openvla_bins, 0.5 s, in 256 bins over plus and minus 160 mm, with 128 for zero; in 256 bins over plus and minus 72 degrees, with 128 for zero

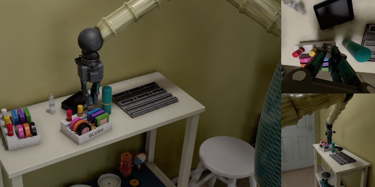R -184 16 1578, -7 85 53, 92 -15 37, 14. Base. Camera 953, 6 -85 -52

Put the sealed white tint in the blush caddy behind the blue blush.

127 137 133 128 128 128 24 128 128 128
